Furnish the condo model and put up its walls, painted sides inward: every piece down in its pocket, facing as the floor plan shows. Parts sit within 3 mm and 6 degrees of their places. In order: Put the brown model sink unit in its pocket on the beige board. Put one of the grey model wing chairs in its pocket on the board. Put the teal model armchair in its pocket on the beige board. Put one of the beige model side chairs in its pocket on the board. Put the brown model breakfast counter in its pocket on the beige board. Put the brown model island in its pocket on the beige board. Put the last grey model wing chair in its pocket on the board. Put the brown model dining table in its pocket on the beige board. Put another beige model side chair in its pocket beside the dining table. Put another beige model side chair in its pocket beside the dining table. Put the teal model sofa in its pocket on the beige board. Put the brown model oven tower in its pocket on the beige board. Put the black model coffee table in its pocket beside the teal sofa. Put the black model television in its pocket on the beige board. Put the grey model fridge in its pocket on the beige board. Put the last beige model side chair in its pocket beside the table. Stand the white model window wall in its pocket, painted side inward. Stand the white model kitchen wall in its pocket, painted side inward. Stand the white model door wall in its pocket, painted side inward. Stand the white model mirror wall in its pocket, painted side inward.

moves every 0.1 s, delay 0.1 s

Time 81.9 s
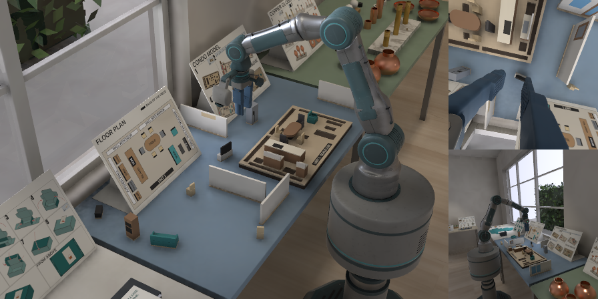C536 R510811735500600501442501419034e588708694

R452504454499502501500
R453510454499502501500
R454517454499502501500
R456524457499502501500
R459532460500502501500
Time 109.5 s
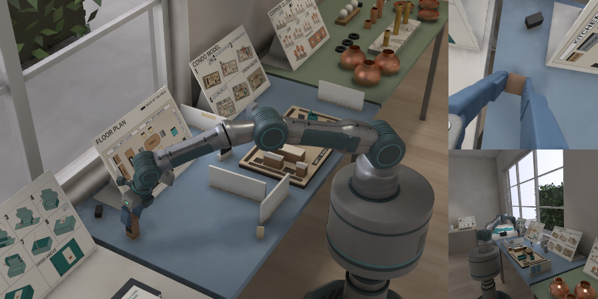C536 R425848640474594521564500577029e532768649

R512460509494514501500
R521450517491522500500
R532450526489528499500
R539458533489531498500
R544467538489533498500
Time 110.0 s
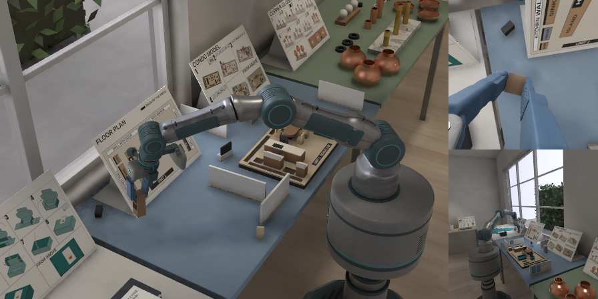C536 R435827648480597515586510549029e538752654

R547473541489535497500
R549478543490536495500
R550482543490537494500
R551486543491537494500
R552489544493538494500
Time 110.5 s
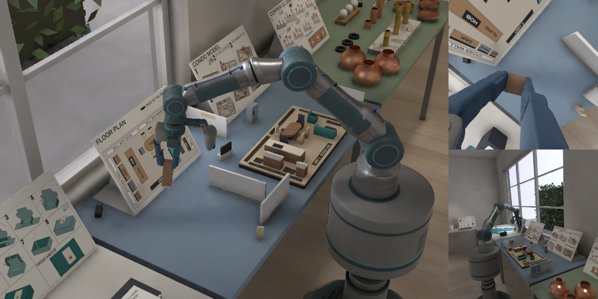C536 R459816669493600505598508485029e554729668

R552492544494538492500
R551495544494538491500
R551498545495538491500
R551500545497538490500
R551503544498538489500
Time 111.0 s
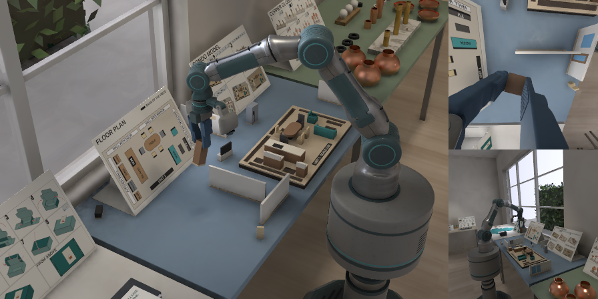C536 R486813692506600494565492425029e569717680

R551505544499537489500
R551509544500536489500
R551512544501535488500
R549518543502534487500
R547523541502534486500
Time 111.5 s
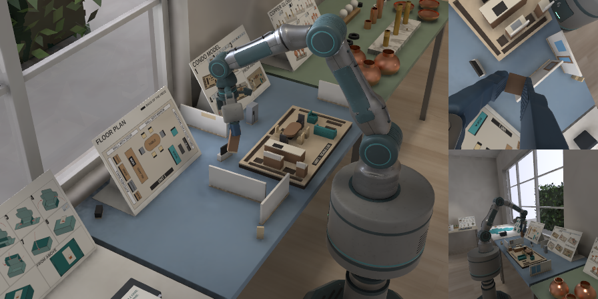C536 R509817713517597485509483402029e578713691

R542532536503532486500
R536540530504529487500
R523540519504521490500
R511533508503512495500
R503520501502505498500
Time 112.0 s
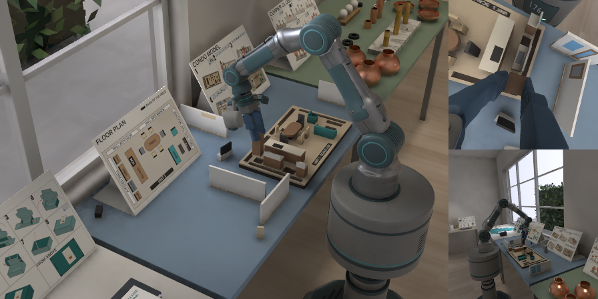C536 R529837730529593476452492413029e575719704

hold
hold
hold
R501503500
R502507499499500500500
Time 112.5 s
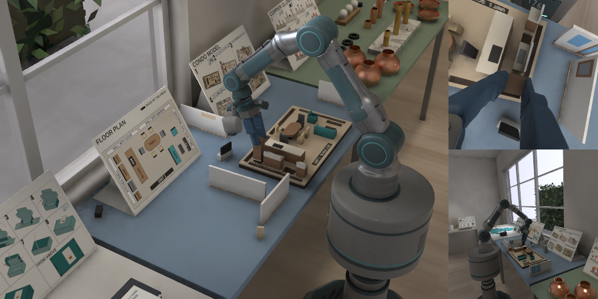C536 R529840730529593476449494414029e573721706

R502507499
R501504499
R500503500
hold
R500504502
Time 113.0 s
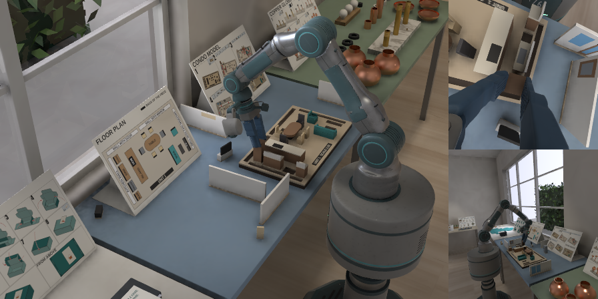C536 R529842730529592476449493414029e572722707

R499504504501500501500
R500505502503500501500
R501506498505500502500
R501504494506500502500
R501504494505500502500
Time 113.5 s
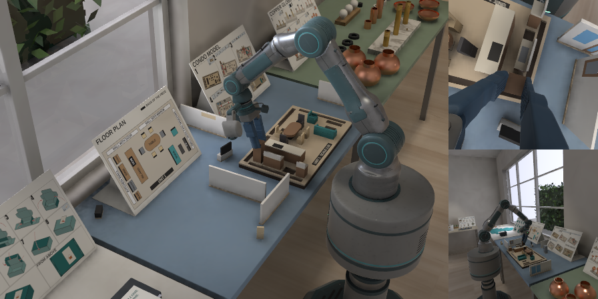C536 R529844730528594480449497414029e572722706

hold
R501503498
hold
hold
R501503499500500500510
R501503499500500500508
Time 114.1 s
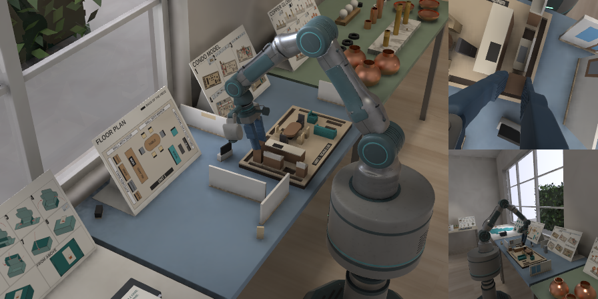C536 R529844730527595483449500414029e572720704

hold
hold
R501496499
R501494498
R499489498499499501500
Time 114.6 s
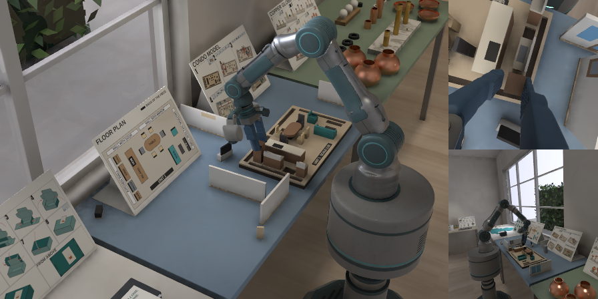C536 R529845729528595483449500414037e572720704

R498482499499497502500
R486478504499490506500
R468480510497479511497
R454486513496472515500
R449494514497470516500
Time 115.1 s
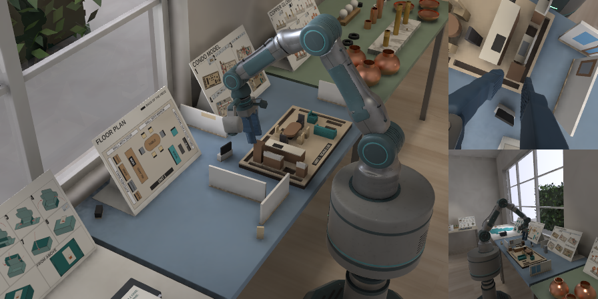C536 R522837731521597485464493407036e574718702

R459502511499476513500
R478511506500486508500
R493512501
R499506500500499502500
hold
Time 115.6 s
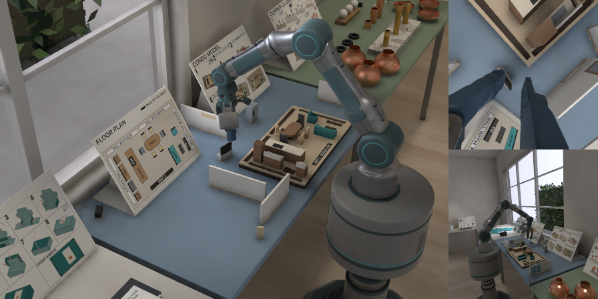C536 R505839736508599487500487401034e569723705

hold
R501499500501500500500
hold
hold
B500503500
